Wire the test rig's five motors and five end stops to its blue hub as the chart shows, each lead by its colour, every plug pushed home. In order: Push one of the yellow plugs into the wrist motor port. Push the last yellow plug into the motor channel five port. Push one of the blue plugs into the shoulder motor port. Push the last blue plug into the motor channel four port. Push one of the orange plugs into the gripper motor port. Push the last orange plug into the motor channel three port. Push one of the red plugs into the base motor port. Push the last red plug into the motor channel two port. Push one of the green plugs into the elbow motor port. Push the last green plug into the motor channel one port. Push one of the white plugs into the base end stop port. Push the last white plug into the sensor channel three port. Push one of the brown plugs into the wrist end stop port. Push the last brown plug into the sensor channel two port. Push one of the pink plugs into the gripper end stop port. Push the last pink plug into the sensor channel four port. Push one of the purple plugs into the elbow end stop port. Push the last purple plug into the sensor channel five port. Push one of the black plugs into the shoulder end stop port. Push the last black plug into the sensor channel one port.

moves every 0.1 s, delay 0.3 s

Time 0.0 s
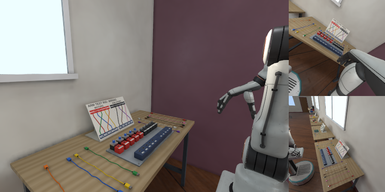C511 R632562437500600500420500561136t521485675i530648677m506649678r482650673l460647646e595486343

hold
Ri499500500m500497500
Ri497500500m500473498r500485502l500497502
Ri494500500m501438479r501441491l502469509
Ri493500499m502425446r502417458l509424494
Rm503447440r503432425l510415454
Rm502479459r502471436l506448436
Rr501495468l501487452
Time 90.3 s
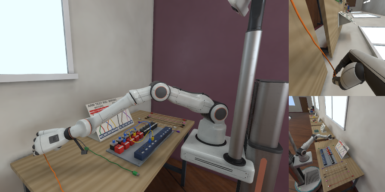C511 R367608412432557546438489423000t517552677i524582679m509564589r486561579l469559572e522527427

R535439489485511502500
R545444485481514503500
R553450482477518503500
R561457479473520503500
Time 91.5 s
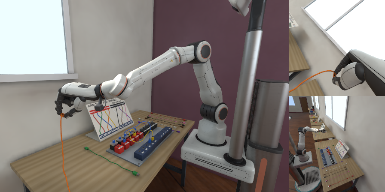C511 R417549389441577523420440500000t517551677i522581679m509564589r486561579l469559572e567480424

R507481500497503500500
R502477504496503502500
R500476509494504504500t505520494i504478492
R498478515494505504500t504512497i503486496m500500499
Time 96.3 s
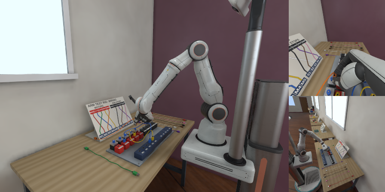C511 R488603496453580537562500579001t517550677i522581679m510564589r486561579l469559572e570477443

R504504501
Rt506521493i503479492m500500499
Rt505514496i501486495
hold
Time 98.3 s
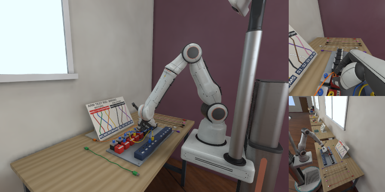C511 R494615497454582535564502577001t518550677i522581679m510564589r486561579l469559572e564480444

Rt505519495i503482494
Rt505521494i504480493
R501501500t505526491i504475490m500500501
R501503500t506533488i505468487
R500504501t506534487i506466486
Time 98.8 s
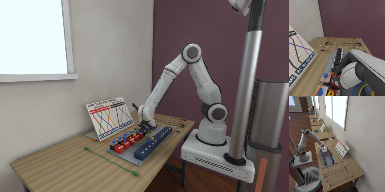C511 R494616497454582535564502577001t518550677i523581679m510564589r486561579l469559572e563480444

R500506501i506466485
R500506501t507535487
R501506501
R501508501
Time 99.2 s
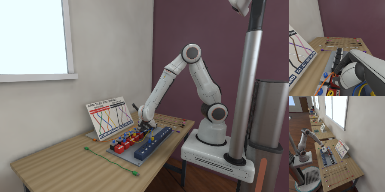C511 R494616497454582535564502577001t518550677i524580679m510564589r486561579l469559572e562481444

R500509501
R500510501
hold
hold
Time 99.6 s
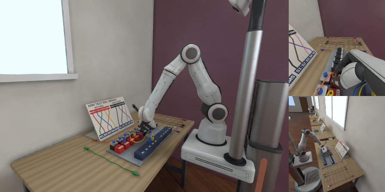C511 R494617497454581536564502577001t518550677i524580679m510564590r486561579l469559572e561481444

hold
R500504501t504527491i503474490
R500501501t501509497i500491497
R500499501t500499500i500501500
R500498501t500499500i500501500
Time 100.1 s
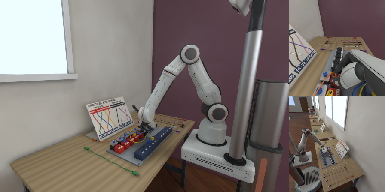C511 R494618497454581536564502577001t519550677i524580679m510564590r486561579l469559572e561482444

R500497501t501498500i501501500
R501495500t501498500i500501500
R505485497t501496500i499505499m500499502r500499502l500499502
R509474494t502495499i498508498m500499507r500500505
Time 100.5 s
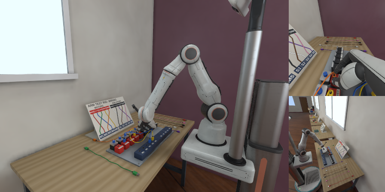C511 R494618497454582535564502577004t518548677i524582680m510564590r486561579l469559572e561481444

R512463493t502498499i498505499m499498509r500499506l501497507
R509457494500499499500t502500500m499499505r500495507l501499504
R490458500501493491500i499499500m500498506r500496506l502497505
R469465506503486481500t501501500m500498505r500498506l501498504
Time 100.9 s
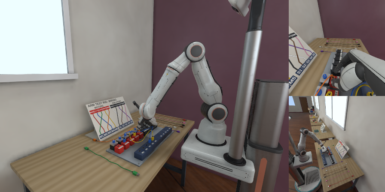C511 R496610495454582535564502577011t520543677i523588678m510563594r486561583l469558574e567478443

R451479510504480473500m500499505r500501505l501498504
R441493511505476468500m500500503r500500503
R438504511505474465500m500501502r500500502l500501502
R440512510505475465500m500501502
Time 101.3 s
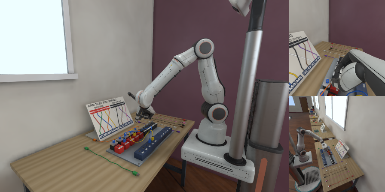C511 R491595495462587532554493584009t521544677i522589678m509561601r486557590l470555581e578475443

R444520509504476467500l500501502
R451525508503479471500
R462524506502483478500
R474519504502488485500
